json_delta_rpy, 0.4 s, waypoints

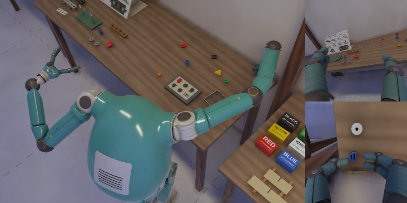R 624 -482 34, -2 1 -100, 33 95 0, 30, tips 0 -25 130, 12 23 131, -12 23 131. L 263 499 221, 96 -27 -7, -27 -89 -36, 126, tips 0 75 145, 12 -74 147, -12 -74 147. Base. Camera -547 -493 1445, 48 30 -82, 41 -91 -10

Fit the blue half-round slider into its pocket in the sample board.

{"right": {"position": {"x": 3.9, "y": -11.2, "z": -29.0}, "rotation": {"roll": -0.4, "pitch": -0.2, "yaw": 0.7}, "thumb": {"thumb_x": 0.0, "thumb_y": -0.4, "thumb_z": 0.1}, "index": {"index_x": 0.0, "index_y": 0.1, "index_z": -0.1}, "middle": {"middle_x": 0.0, "middle_y": 0.1, "middle_z": -0.1}}, "left": {"position": {"x": -0.2, "y": 0.2, "z": 0.0}}, "base": {"forward": -0.1, "left": -0.1, "turn_left": 0.0}}
